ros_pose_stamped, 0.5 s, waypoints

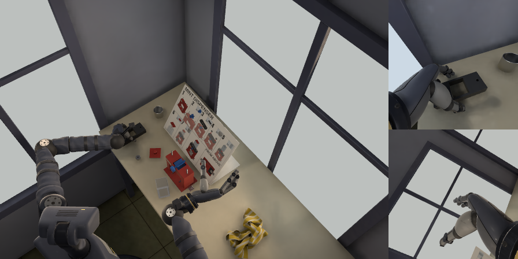R 544 -203 553, 89 39 23, 40 -92 0, 96, tips 15 -12 123, 21 106 124, 4 106 125, -13 107 122, -28 104 102. L 595 428 34, 46 -8 -88, -17 -99 0, 83, tips 15 2 124, 23 -96 126, 6 -96 125, -10 -40 66, -21 -39 60. Base. Camera 68 -523 1686, 40 36 -84, 67 -74 0
right_pose: {position: {x: 0.5441, y: -0.2029, z: 0.5530}, orientation: {x: -0.608, y: -0.126, z: -0.766, w: 0.162}}
right_gripper: {position: 0.0960}
right_thumb: {thumb_x: 0.0149, thumb_y: -0.0120, thumb_z: 0.1231}
right_index: {index_x: 0.0211, index_y: 0.1057, index_z: 0.1242}
right_middle: {middle_x: 0.0039, middle_y: 0.1063, middle_z: 0.1253}
right_ring: {ring_x: -0.0126, ring_y: 0.1067, ring_z: 0.1216}
right_little: {little_x: -0.0282, little_y: 0.1044, little_z: 0.1022}
left_pose: {position: {x: 0.5947, y: 0.4282, z: 0.0336}, orientation: {x: 0.967, y: -0.081, z: 0.241, w: 0.022}}
left_gripper: {position: 0.0833}
left_thumb: {thumb_x: 0.0153, thumb_y: 0.0024, thumb_z: 0.1244}
left_index: {index_x: 0.0234, index_y: -0.0959, index_z: 0.1260}
left_middle: {middle_x: 0.0063, middle_y: -0.0960, middle_z: 0.1255}
left_ring: {ring_x: -0.0100, ring_y: -0.0400, ring_z: 0.0665}
left_little: {little_x: -0.0213, little_y: -0.0390, little_z: 0.0597}
base: {forward: 0.0000, left: 0.0000, turn_left: 0.000}

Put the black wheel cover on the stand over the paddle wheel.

right_pose: {position: {x: 0.5441, y: -0.2031, z: 0.5530}, orientation: {x: -0.608, y: -0.126, z: -0.766, w: 0.162}}
left_pose: {position: {x: 0.6009, y: 0.4269, z: 0.0223}, orientation: {x: 0.967, y: -0.081, z: 0.242, w: 0.022}}
left_gripper: {position: 0.0737}
left_thumb: {thumb_x: 0.0153, thumb_y: -0.0070, thumb_z: 0.1249}
left_index: {index_x: 0.0234, index_y: -0.0933, index_z: 0.1260}
left_middle: {middle_x: 0.0063, middle_y: -0.0907, middle_z: 0.1250}
left_ring: {ring_x: -0.0100, ring_y: -0.0405, ring_z: 0.0644}
left_little: {little_x: -0.0213, little_y: -0.0390, little_z: 0.0579}
